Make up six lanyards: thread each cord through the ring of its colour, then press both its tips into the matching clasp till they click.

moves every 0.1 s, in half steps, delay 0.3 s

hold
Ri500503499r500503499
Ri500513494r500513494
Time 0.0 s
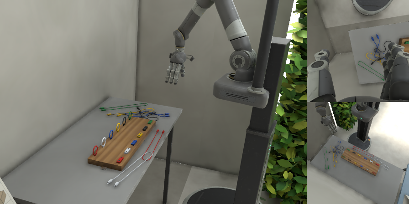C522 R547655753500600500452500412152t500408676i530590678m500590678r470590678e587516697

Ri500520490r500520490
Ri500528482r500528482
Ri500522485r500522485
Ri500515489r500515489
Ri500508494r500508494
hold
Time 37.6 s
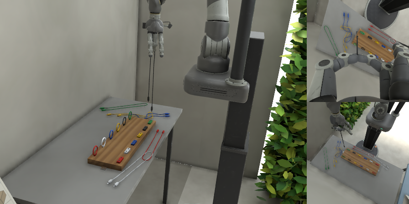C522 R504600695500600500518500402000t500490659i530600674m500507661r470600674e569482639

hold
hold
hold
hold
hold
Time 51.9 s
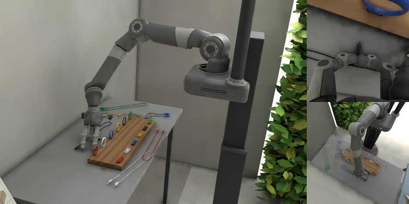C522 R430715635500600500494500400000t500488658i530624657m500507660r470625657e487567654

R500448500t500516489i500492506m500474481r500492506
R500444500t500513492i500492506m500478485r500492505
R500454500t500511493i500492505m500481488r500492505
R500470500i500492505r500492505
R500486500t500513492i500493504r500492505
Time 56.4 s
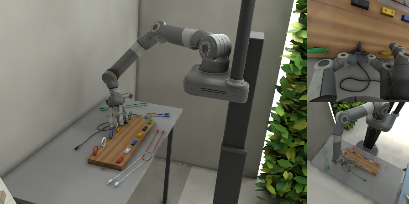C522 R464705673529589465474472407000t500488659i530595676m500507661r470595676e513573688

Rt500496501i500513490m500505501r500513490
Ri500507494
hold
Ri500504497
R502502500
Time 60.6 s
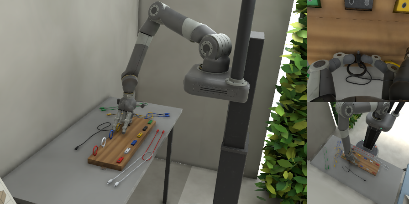C522 R472708670498600496469495405013t500481657i530625657m500517660r470625657e510547680

Rt500502499i500495505m500493496r500497503
Rt500505497i500493506m500488493r500493506
Rt500506497i500493506m500487493r500492507
Rt500507497i500492506m500488494r500492506
Ri500492506r500492506
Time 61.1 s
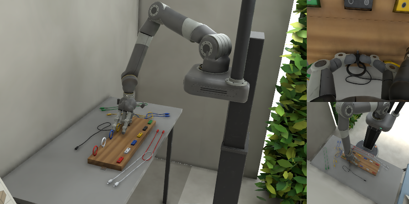C522 R472708669498600496469495405008t500483657i530624657m500514660r470624657e510547680

R500500498494500501500t500507497i500492506m500488494r500492506
R502496499487500503500i500492505r500492505
R503488503480500508500i500492505r500492505
R503482505473500510500t500506498i500492505m500489495r500495503e595532576
R503478505469500511500i500492505m500491496r500494503e611546578
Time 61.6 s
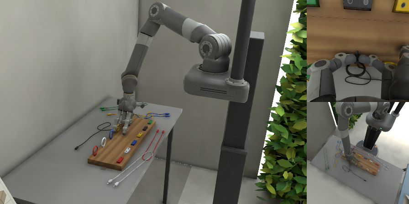C522 R472708669498600495470494405005t500483656i530614666m500512659r470614666e512548682

R503478503467500511500t500505498m500492496r500494503e613556570
R508480502471500510500t500504498i500497502m500493496
R515482497475500509500m500495497r500495503
R529488490485500505500t500502499m500496498r500495502
R540496489496500499500i500502499m500497498r500497501
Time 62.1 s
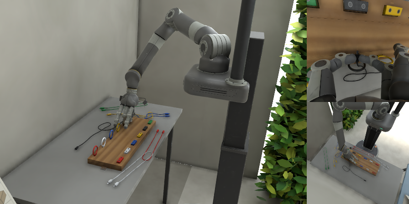C522 R472703669490595470471468410005t500483657i530601674m500512660r470602673e536558700

R538508486506498491500i500503498r500500499
R534516485514496485500i500504497r500503498
R527524488519496480500t500503499m500495498r500502499
R525524491522496478500i500499500m500494497r500500501
R518518494517496481500t500504498i500496502r500498501
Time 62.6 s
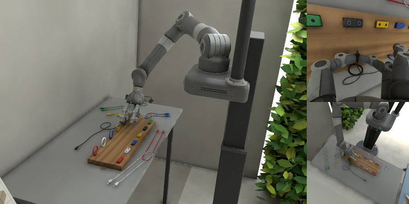C522 R480701667490591461472460413006t500483657i530602674m500512660r470597675e547560704

R511512496511496488500t500503499m500496498
R506506499506498493500t500501499i500501500m500499499r500500499
Rt500499500i500503498m500501500r500502499
Rt500497500m500502500
R500500500t500496500m500503500
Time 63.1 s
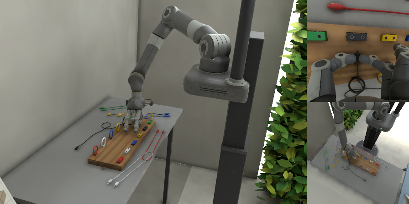C522 R487707665506597475471478407006t500483657i530601674m500512660r470597675e528553695

Rt500495500m500504500
Rt500497500i500507496m500505500r500509495
Ri500507496
Rr500507496
hold
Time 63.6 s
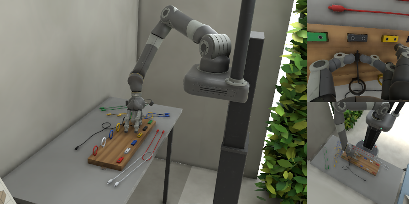C522 R487707665507597476470479407012t500480657i530604672m500516660r470599674e527553694

hold
Rt500499501
R500500500
R500494500
R500490500502500500500
R493484503507502504500i500506496r500507496
R485480505513502505500t500501500i500510493r500511492
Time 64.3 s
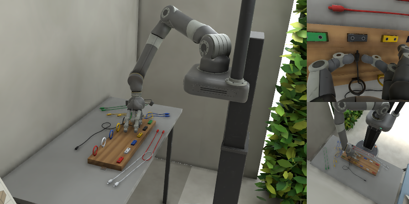C522 R487707665507597476470479407017t500478657i530610668m500519660r470607670e527552694

R478482507519502508500i500511492r500513491
R476488507522502509500i500508493r500511492
R480490506519502508500i500505495r500507494
R485492503511500505500i500503497r500504497
R493496503506500501500r500502498
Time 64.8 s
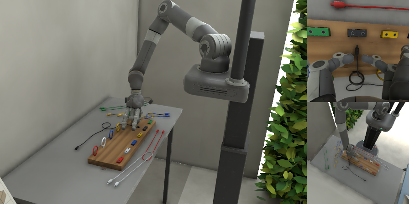C522 R484703667503599485470487406018t500478658i530619662m500519660r470616663e521544687

Rr500503497
Rr500504496
R500500500i500505496
Rr500503497
R502508499502498500500
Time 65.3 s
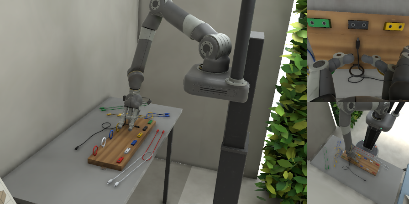C522 R480701668498600495469495405017t500479658i530621661m500519660r470622660e511538676

R503516497506498499500i500501499
R501520494507498497500r500503497
R501522496507498497500
R502522500r500503497
R500516500t500504500m500496500r500505495
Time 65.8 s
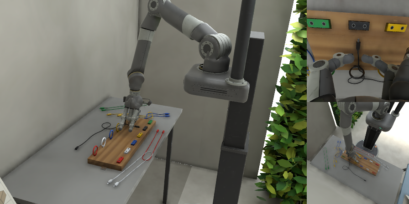C522 R481703667499600497470497405017t500479658i530625657m500519660r470620661e507539673

R500512500t500505500m500495500
R500508500m500495500
Rt500504500m500495500
Rm500495500
Rt500503500
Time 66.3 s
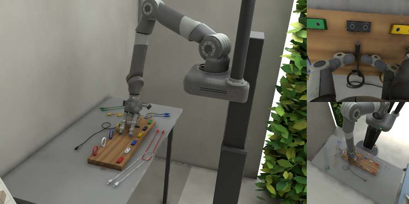C522 R481708667500600500471500404012t500481658i530625657m500517660r470619662e501542667

Rt500503501m500496501
Rt500503501m500496501
Rt500504501m500496501
Rt500504500m500495500
Rt500505500m500495500
